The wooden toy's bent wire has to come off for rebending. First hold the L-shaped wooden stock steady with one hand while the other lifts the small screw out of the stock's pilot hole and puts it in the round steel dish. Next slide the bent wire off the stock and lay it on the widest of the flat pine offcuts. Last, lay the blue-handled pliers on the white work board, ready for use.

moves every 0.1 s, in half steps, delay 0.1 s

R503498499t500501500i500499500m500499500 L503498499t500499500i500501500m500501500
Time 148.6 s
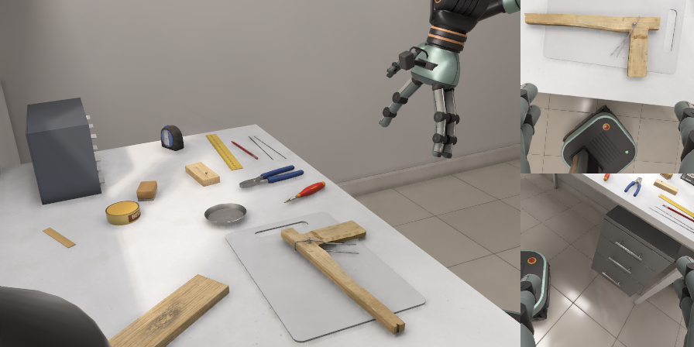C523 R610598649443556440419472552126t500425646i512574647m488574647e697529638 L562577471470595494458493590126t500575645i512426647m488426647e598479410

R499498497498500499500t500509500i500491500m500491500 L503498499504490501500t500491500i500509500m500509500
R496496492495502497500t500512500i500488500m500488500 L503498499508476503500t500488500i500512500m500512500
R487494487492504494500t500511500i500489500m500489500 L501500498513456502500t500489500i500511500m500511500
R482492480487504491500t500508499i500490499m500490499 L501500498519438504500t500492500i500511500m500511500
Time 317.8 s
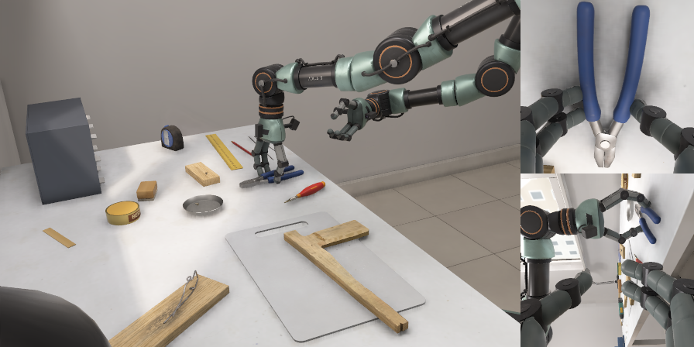C523 R544611593433499425499600500027t500477646i512521646m488521646e652587605 L500631561494600496553500415042t500530645i512470646m488472646e569554522

L502470494
L503460492
L503458492
L505464493
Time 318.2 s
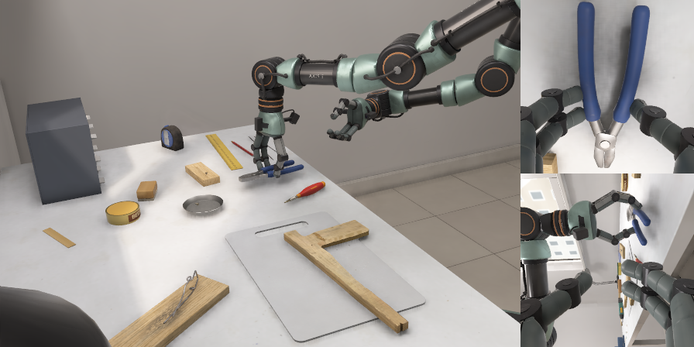C523 R544611593433499425499600500027t500477646i512521646m488521646e652587605 L500624560494600496553500415042t500530645i512470646m488472646e571558521

L502478497
hold
L501494498
hold
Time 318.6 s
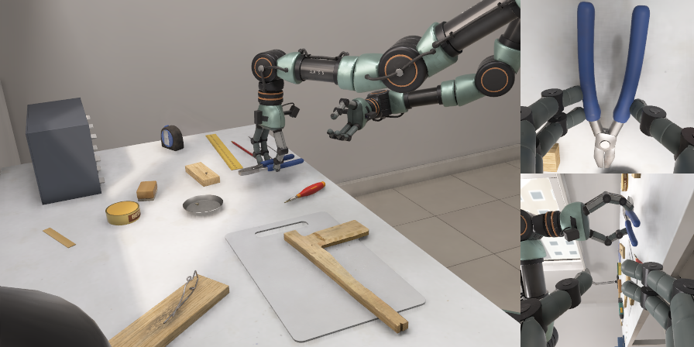C523 R544611593433499425499600500027t500477646i512521646m488521646e652587605 L500622560494600496553500415042t500530645i512470646m488472646e572558521

hold
L502494489502496501500
L503494475502492504500
L504492455504486505500
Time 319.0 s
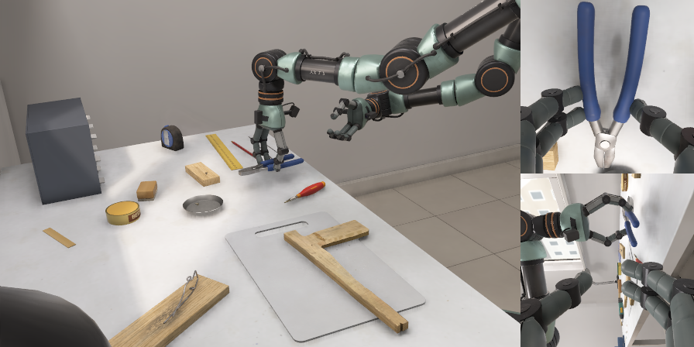C523 R544611594433499425499600500027t500477646i512521646m488521646e652587605 L499622557493600497555501416042t500530645i512470646m488472646e573561520

L507490437507478507500
L507486422510472510500
L508486411509468511500
L507486405509466511500
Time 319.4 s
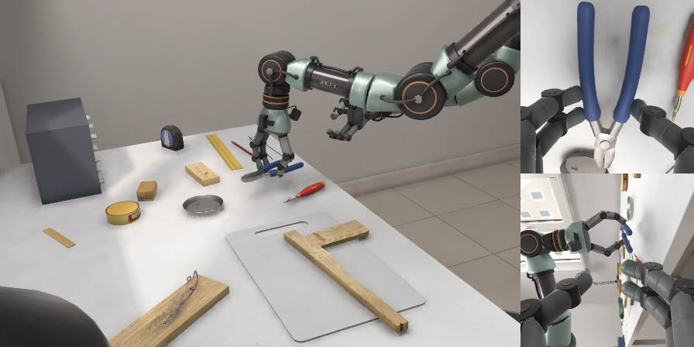C523 R544611593433499425499600500027t500477646i512521646m488521646e652587605 L500620542487599501569510428042t500530645i512470646m488472646e580573508

L507488405509464511500
L507486405511464512500
L506486407512466511500
L506488407510466510500
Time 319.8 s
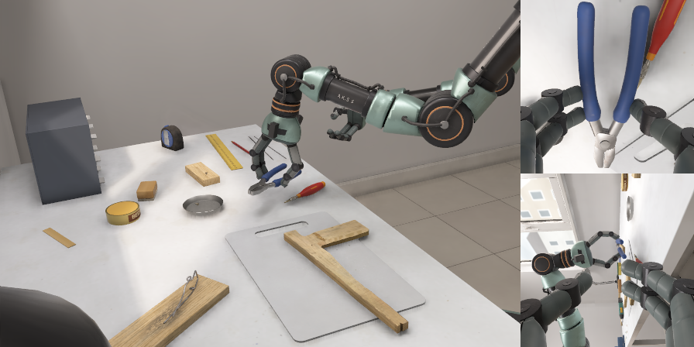C523 R544611593433499425499600500027t500477646i512521646m488521646e652587605 L501617523478597505583521449042t500530645i512470646m488472646e585580491

L507488405509466508500
L506490410507466505500
L506494410504466501500
L506500414502466494500
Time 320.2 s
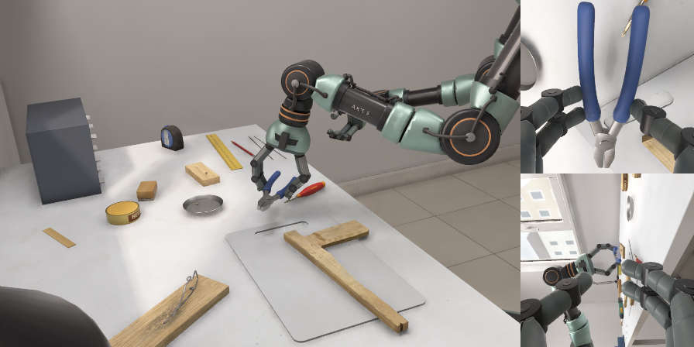C523 R544611593433499425499600500027t500477646i512521646m488521646e652587605 L502616504473596503592527472042t500530645i512470646m488472646e588581471

L504504413501464488500
L503506415500464486500
L504506416499466484500
L506504417499466484500
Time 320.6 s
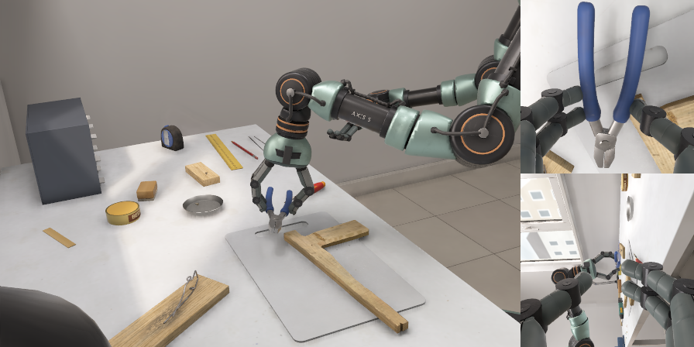C523 R544611593433500425499600500027t500477646i512521646m488521646e652587605 L503618486482598498598517497042t500530645i512470646m488472646e586576458

L503504417499466484500
L503504415499466484500
L503506417499466484500
L504510423499468487500
